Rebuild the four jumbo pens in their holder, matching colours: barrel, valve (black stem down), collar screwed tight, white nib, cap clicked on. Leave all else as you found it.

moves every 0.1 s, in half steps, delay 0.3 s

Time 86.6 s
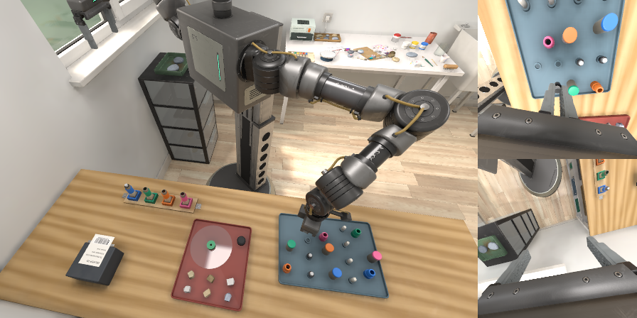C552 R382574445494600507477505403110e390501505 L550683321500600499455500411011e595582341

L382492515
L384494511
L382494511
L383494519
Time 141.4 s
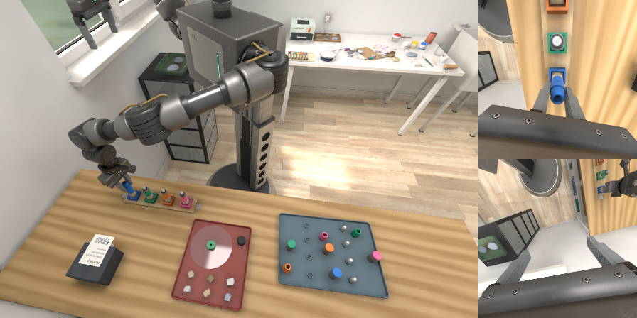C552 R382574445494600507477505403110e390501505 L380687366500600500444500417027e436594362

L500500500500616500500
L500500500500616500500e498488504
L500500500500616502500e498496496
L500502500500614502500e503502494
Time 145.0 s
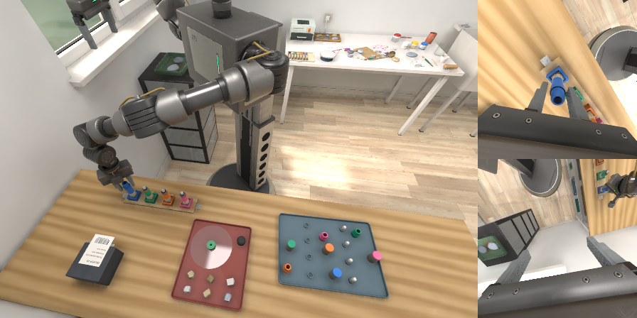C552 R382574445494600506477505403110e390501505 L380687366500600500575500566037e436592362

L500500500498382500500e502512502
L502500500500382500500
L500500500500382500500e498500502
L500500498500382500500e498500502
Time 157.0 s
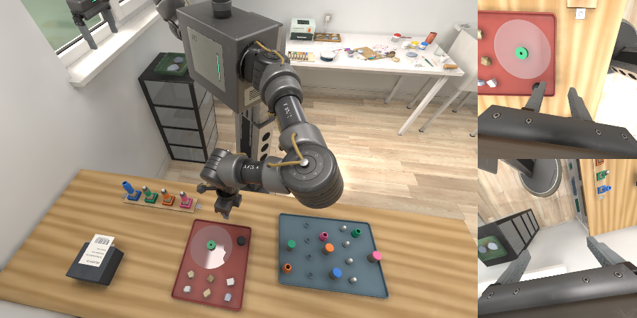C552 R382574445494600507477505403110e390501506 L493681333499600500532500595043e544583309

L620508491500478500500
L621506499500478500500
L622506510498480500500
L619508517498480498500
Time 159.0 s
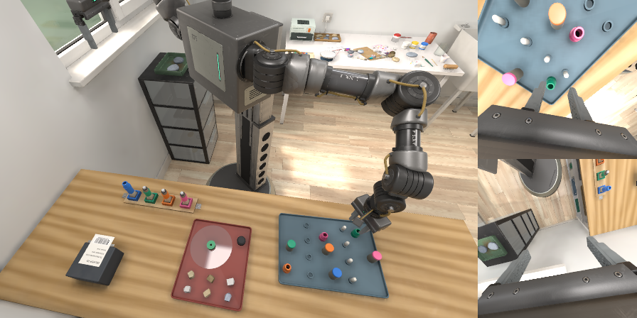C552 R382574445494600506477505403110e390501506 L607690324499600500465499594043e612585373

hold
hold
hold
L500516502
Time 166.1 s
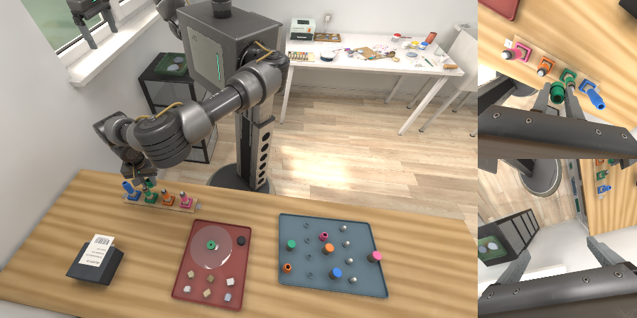C552 R382574445494600507477505403110e389500505 L405675362500600501401501487027e452581336

L500512498
L502506498
L500502500
hold
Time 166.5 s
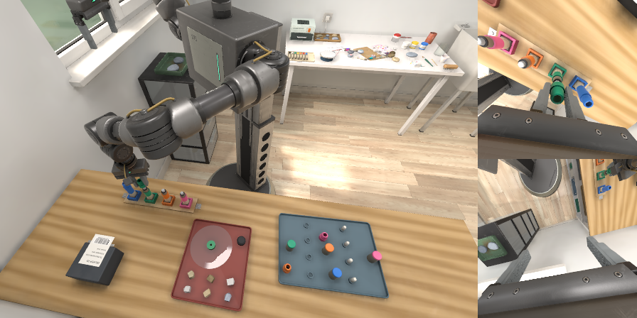C552 R382574445494600507477505403110e390501506 L400679363500600500401500485027e449584339

hold
hold
L502512500
L500524500
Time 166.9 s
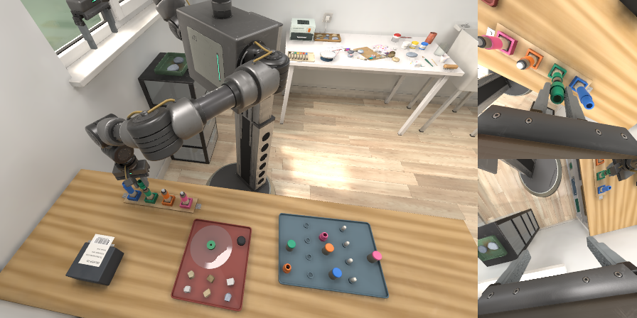C552 R382574445494600507477505403110e390501505 L400679363500600500401500485027e449584339

L500532500
L500528500
L500522500
L500512500
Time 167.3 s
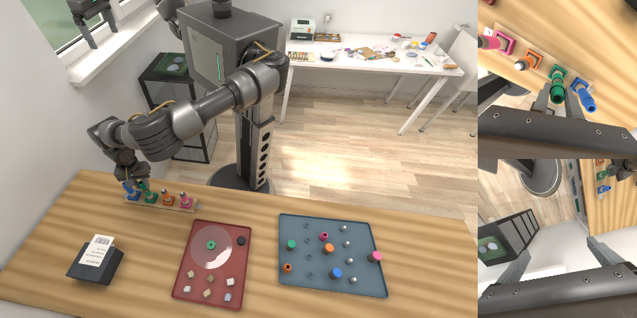C552 R382574445494600507477505403110e390501505 L400683363500600500401500485027e449587340

hold
hold
hold
L500502500502544500500
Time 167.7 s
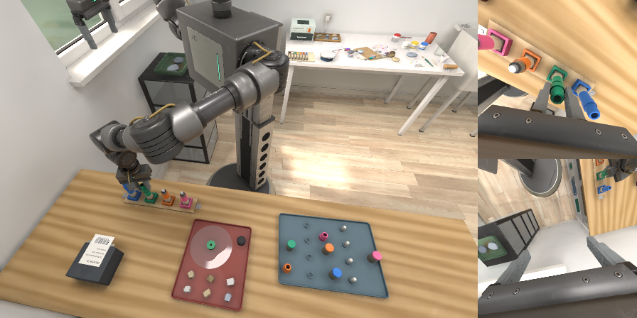C552 R382574445494600506477505403110e390501505 L400686363500600499401500485027e449589340

L500502500500588500500
L500502500500612500500
L500502500500614500500e489468511
L500502500500616498500
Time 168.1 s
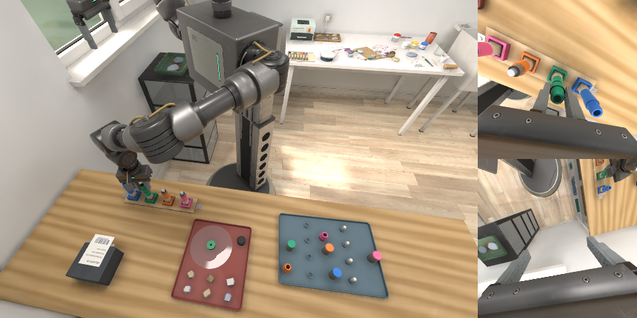C552 R382574445494600507477505403110e390501506 L400686363500600500401500513027e449587340

L500502500500616500500
L502502500500614500500
L502502500500614500500
L500502500500614500500e493488511
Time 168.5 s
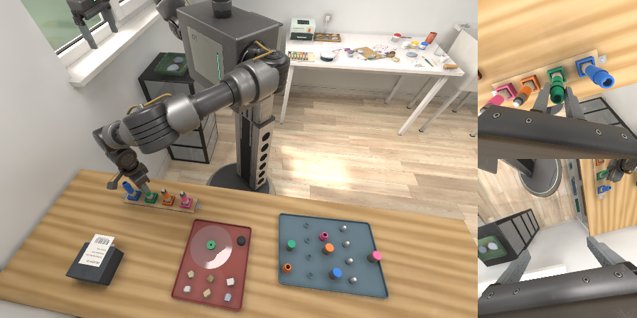C552 R382574445494600506477505403110e390501505 L400686363500600500439500579027e446581343

L500502500500614500500e500502500
L500502498500614500500e502506496
L500502498500614500500
L500502498500614500500e498500504
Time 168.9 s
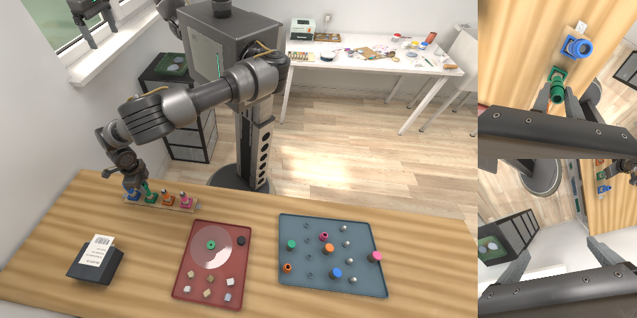C552 R382574445494600506477505403110e390501505 L400686363500600500513500599027e445578344

L500502498498616500500e500508498
L500502498498616500500
L500502498500614500500e500502498
L500502498500614500500
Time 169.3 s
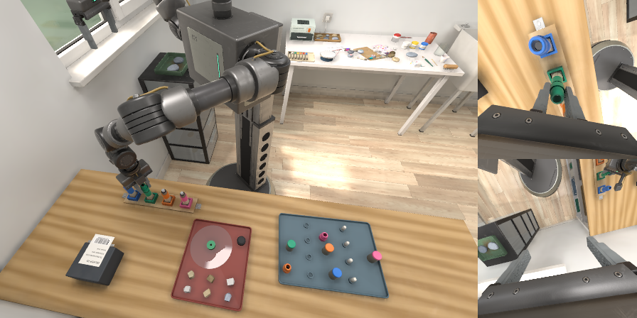C552 R382574445494600506477505403110e390500506 L400686363500600500580500560027e445579344

L500502498500606500500
L500502498500570500500
L500502498500530502500
hold
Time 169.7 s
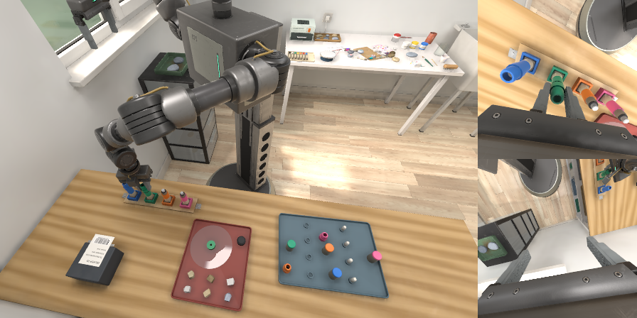C552 R382574445494600506477505403110e390501506 L400686363500600500599500488027e445577345

L498502500500500500500
hold
hold
hold
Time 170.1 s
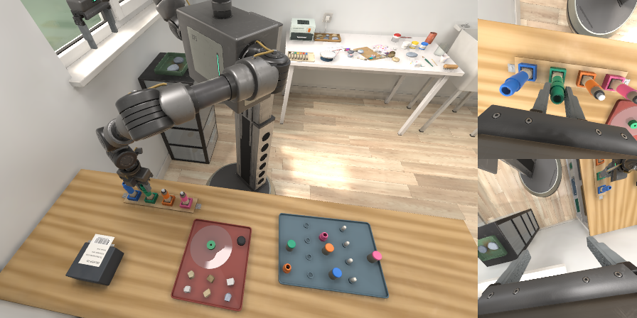C552 R382574445494600506477505403110e390501506 L400686363500600500597500474027e445576346

L500502500500498500510
hold
hold
hold
L498500500
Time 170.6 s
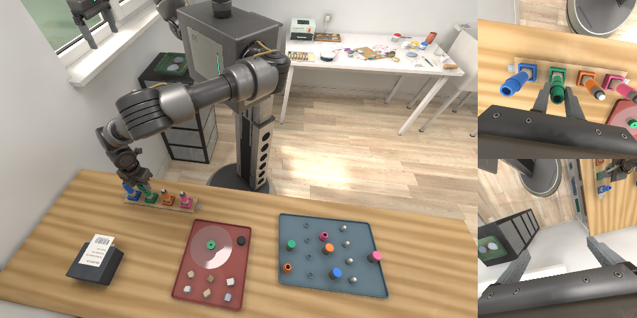C552 R382574445494600506477505403110e390501505 L400686363500600500597500475031e444576346

hold
L500500500500478500500
L502500500500436500500
L500500500498400500500
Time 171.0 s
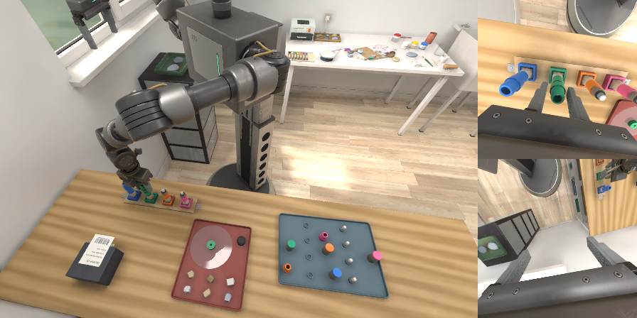C552 R382574445494600507477505403110e390501505 L400686363500600500597500475037e444576346

L500500500498388500500
L500500500500386500500
L500500500500386502500
L500500500500384500500
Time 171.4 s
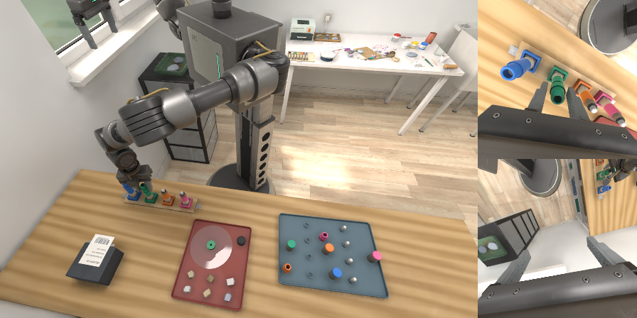C552 R382574445494600507477505403110e390501506 L400686363500600500595500531037e446581344

L500500500500386500500
L500500500500386500500
L500500500498386500500
L502500500500386500500
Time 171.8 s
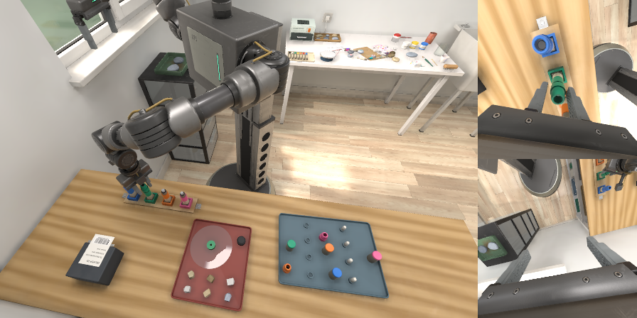C552 R382574445494600506477505403110e390501506 L400686363500600500545500589037e448587341

L502500500500386500500
L500500500500386500500e506516497
L500500500500386500500e498504502
L500500500500386500500e500498500
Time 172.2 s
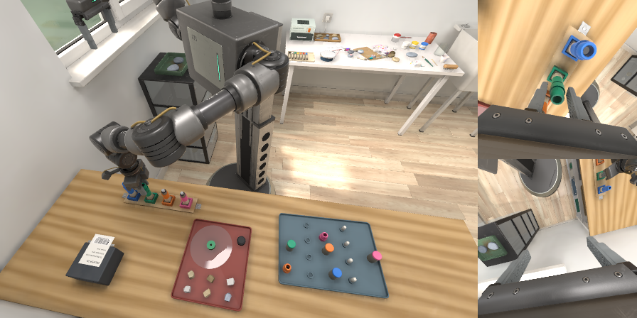C552 R382574445494600506477505403110e390501506 L400686363500600500469500595037e450593339

L500500500500386500500e500500500
L500500500500384500500e496498502
L500498500500384500500
L500498500500386500500e500500500
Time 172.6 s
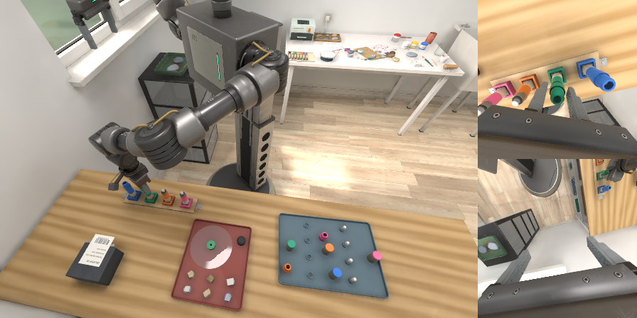C552 R382574445494600507477505403110e390501505 L400686363500600500411500545037e450594339

L500500500500386500500e498502502
L500500500500386500500e498496502
L502502502500386500500e500502500
L500500500500386500500e500496500
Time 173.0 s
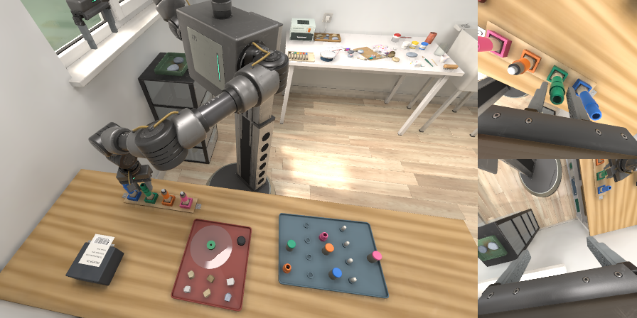C552 R382574445494600507477505403110e390501506 L400686363500600500405500468037e450593339

L500500500500384500500e498502502
L500498500500386500500e498498502
L500500500502386500500e502498498
L500500500500400500500e498494502
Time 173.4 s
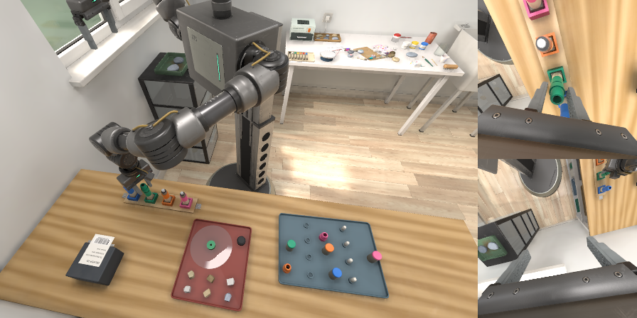C552 R382574445494600507477505403110e390501506 L400686363500600500456500410037e450594339

L500498500500424500500
L500498502500454500500
hold
hold
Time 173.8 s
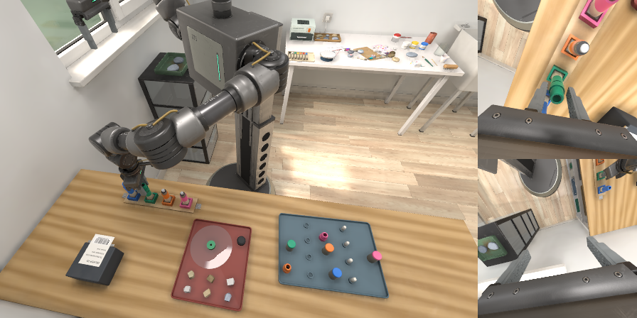C552 R382574445494600507477505403110e390501505 L400686363500600500522500402037e450593340

hold
L502500500500500500463
hold
hold
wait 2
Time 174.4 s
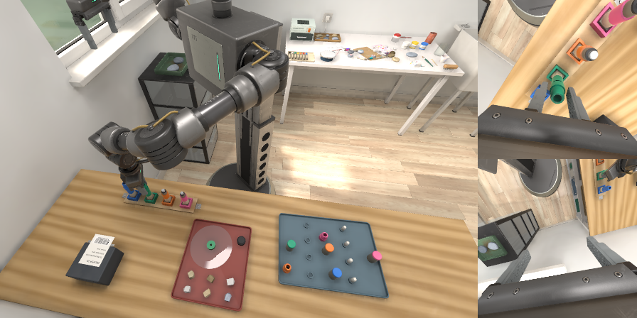C552 R382574445494600507477505403110e390501505 L400686363500600500531500405037e450594339

hold
L500500500500524500500
L500500500500564500500
L500500500500598500500e494474503
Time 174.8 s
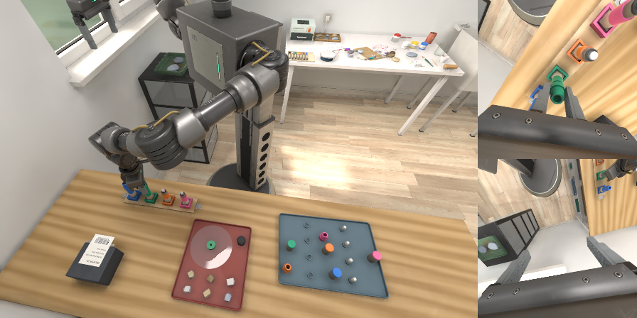C552 R382574445494600507477505403110e390501505 L400686363500600500530500405027e450594339

L500500500500610500500
L500500500500612500500
L500502500500614500500e491470509
L500502498500614500500
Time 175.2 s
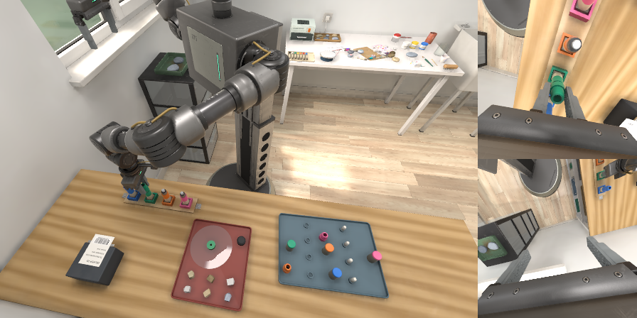C552 R382574445494600507477505403110e390501506 L400686363500600500475500403027e449590340

L500502498500612500500
L500502498500612500500
L500502500498612500500e486470515
L500502500498612500500
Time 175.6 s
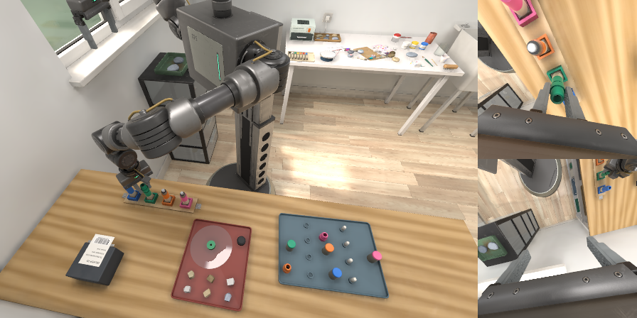C552 R382574445494600506477505403110e390501505 L400686363500600501414500449027e447584342

L500502498500612500500e491480509
L500500498500614500500e498492502
L500502498500614500500e498496502
L500502500500612500500e498500500
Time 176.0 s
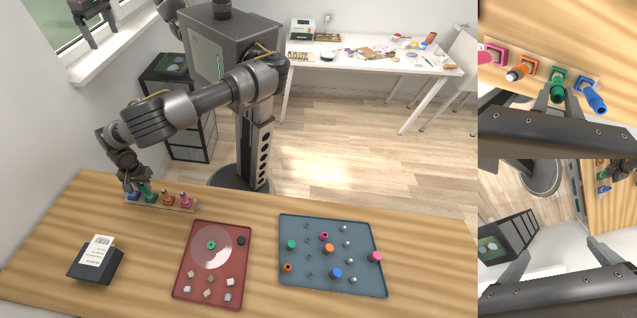C552 R382574445494600506477505403110e390501505 L400686363500600500403500524027e445579344

L500502500500614500500e500506496
L500502500500612500500
L498502498500614500500e500504498
L498500498500614500500
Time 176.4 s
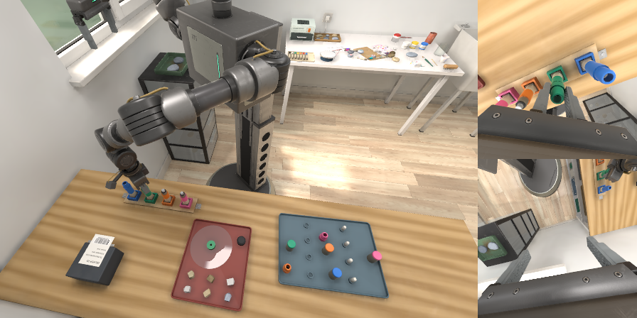C552 R382574445494600506477505403110e390501505 L400686363500600500447500585027e445579344

L500500500500612500500e500500498
L500502500500614502500e502502496
L500502500500612500500e500502496
L500502500500614500500e500502498
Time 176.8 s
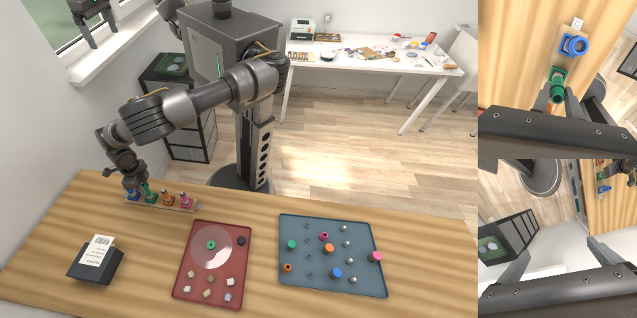C552 R382574445494600506477505403110e390501505 L400686363500600500523500597027e445579345

L498500500500612500500e500502498
L498502500500614500500e498498500
L500502500500612500500e500502502
L500502500500614500500
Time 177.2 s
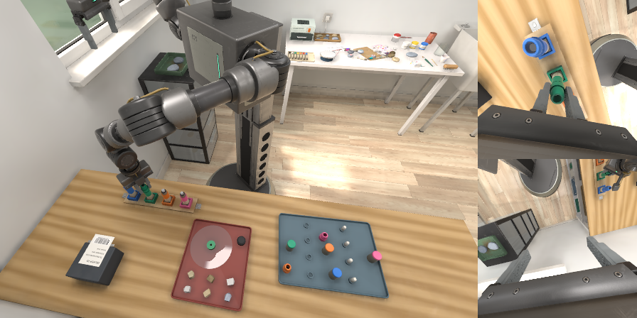C552 R382574445494600506477505403110e390501505 L400687363500600500585500553027e445579344

L500502500500612500500
L500500500500590500500
L500500500500548500500
hold
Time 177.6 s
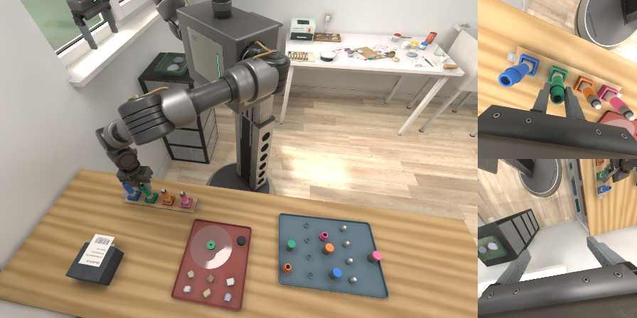C552 R382574445494600506477505403110e390501505 L400687363500600500598500479027e445577346

hold
L500500500500500500500
L500500500500500500510
hold
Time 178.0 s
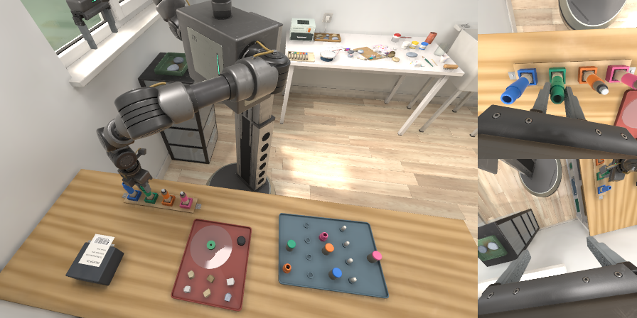C552 R382574445494600507477505403110e390501505 L400687363500600500591500458027e444576347

hold
hold
L500500500500492500500
L500500500500456500500
L500500500500414500500
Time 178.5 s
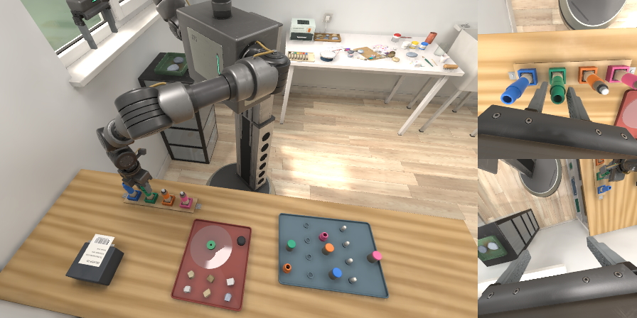C552 R382574445494600507477505403110e390501505 L400687363500600500591500458037e444576347

L500500500500388500500
L500500500500382500500
L500500498500382500500
L502500500500384500500
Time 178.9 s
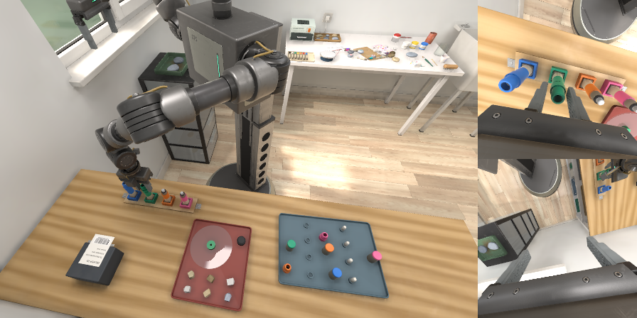C552 R382574445494600506477505403110e390501505 L400687363500600500600500505037e445579344

L502500500500382500500
L500500500500382500500
L500502500500382500500
L500500500498384500500
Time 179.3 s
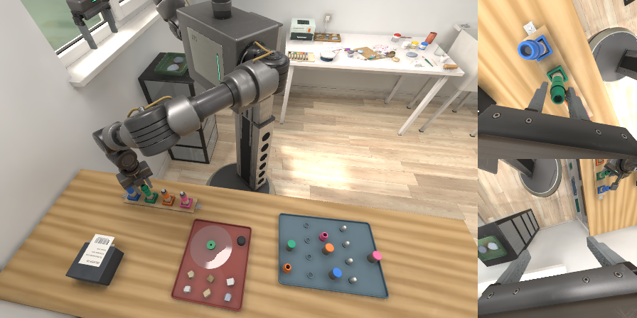C552 R382574445494600506477505403110e390501506 L400687363500600500565500576037e448586341

L500500500498382500500
L500500502500382500500
L500500500500384500500e504514498
L500500500500384500500e504504498
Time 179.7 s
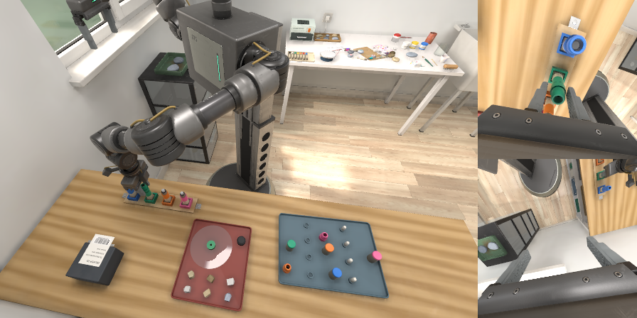C552 R382574445494600507477505403110e390501506 L400687363500600500489500599037e450592340

L500500500500384500500e500494500
L500500502500382500500e498500502
L500498500500382500500e500496500
L500500500500382500500e500502500
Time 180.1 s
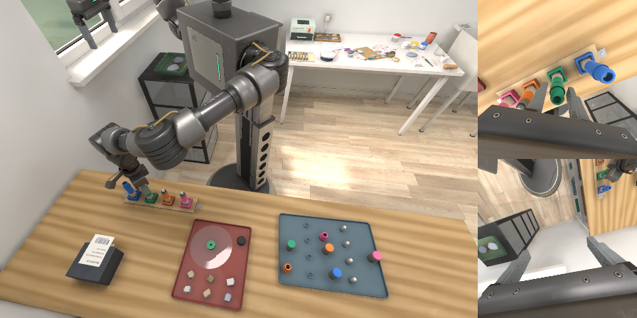C552 R382574445494600507477505403110e390501505 L400687363500600500421500561037e450594339

L502500500500382500500e502500498
L500500500500384500500e498498502
L500498500500384500500e500500500
L500500500500384500500e498502502
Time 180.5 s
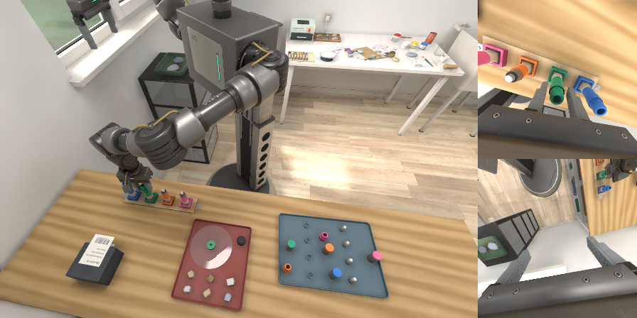C552 R382574445494600506477505403110e390501506 L400687363500600500401500484037e450594339

L502500500500382500500e500504500
L500500500500382500500e498496502
L500500500500382500500
L500500500500388500500e500498500
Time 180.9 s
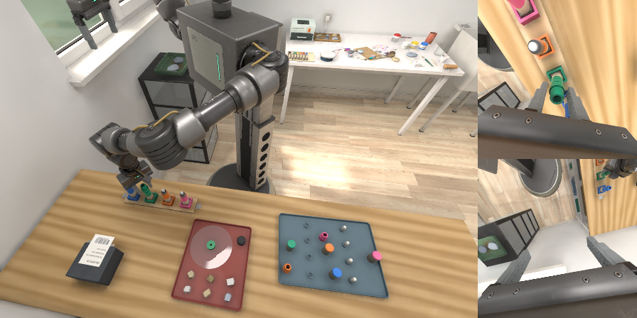C552 R382574445494600507477505403110e390501505 L400687363500600500443500418037e450594340

L500500500502410500500
L500500500500438500500
L500500500500468500500
L502500500500488500500
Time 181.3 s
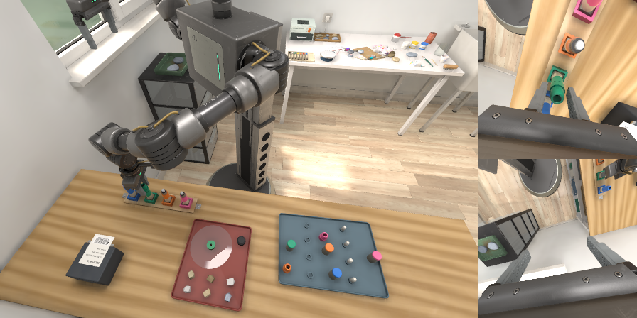C552 R382574445494600507477505403110e390501505 L400687363500600500514500401037e450594340

hold
L500500500500500500463
L500500500
hold
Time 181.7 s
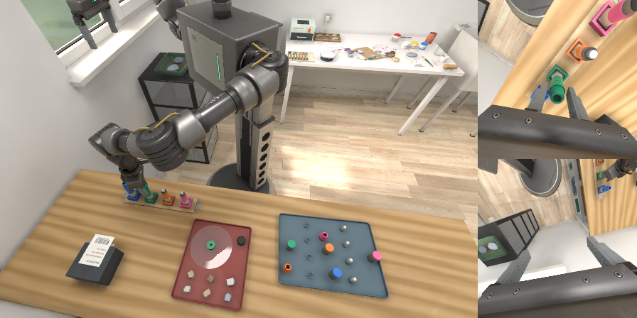C552 R382574445494600506477505403110e390501505 L400687363500600500528500404037e451595339

hold
L500500500500508500500
L500500500500544500500e494484503
L500500500500584500500
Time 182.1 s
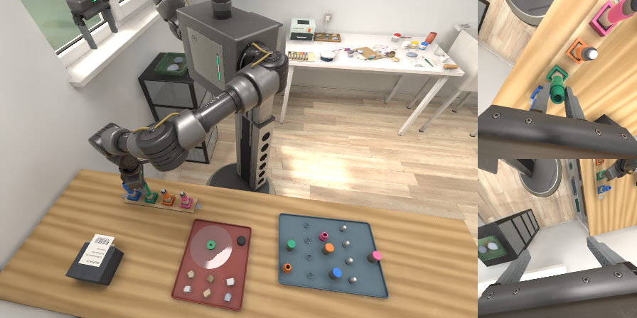C552 R382574445494600507477505403110e390501505 L400687363500600500528500404027e451595339

L500500500500608500500
L500500500500612500500
L502500500500612500500e489468507
L502500500500612500500
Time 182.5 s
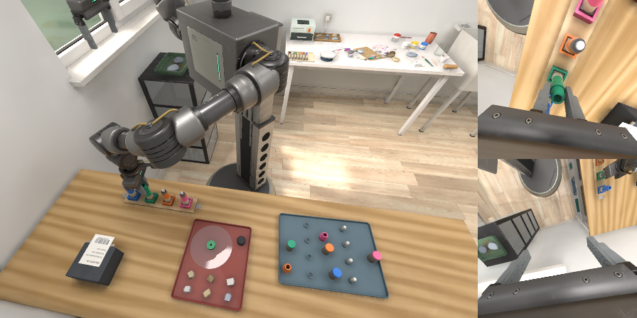C552 R382574445494600507477505403110e390501505 L400687363500600500481500402027e450592340

L502500500500612500500
L500500500500614500500
L500500498498612500500e485470512
L500500498498612500500
